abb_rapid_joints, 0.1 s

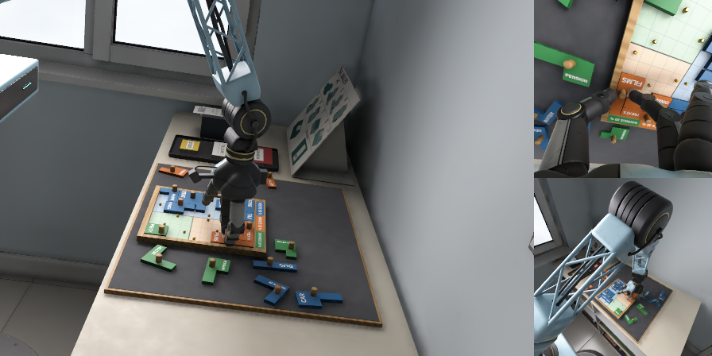R joints 18 47 21 113 -28 25 -82, 657 5 55, -1 7 -100, -24 97 7, 20, tips 0 -23 176, 30 118 163, 0 20 179, -30 117 164. Torso joints 579. Base. Camera 622 -1199 706, 8 92 -39, 99 -2 15
MoveAbsJ [18.4,47.2,21.2,112.7,-27.6,25.1,-82.2], vmax, fine, tool0;
g_MoveTo 19.7;
Set_thumb [0.0,-22.6,176.1];
Set_index [30.3,117.5,163.3];
Set_middle [0.0,20.4,178.7];
Set_ring [-30.3,116.6,163.6];
Set_torso [578.6];
Set_base [0.0,0.0,0.0];

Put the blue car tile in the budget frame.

MoveAbsJ [18.9,46.3,21.8,112.9,-27.3,26.0,-82.4], vmax, fine, tool0;
g_MoveTo 19.6;
Set_thumb [0.0,-22.2,176.1];
Set_index [30.3,123.1,158.5];
Set_middle [0.0,20.0,178.7];
Set_ring [-30.3,123.2,158.0];
Set_base [0.1,0.0,0.0];
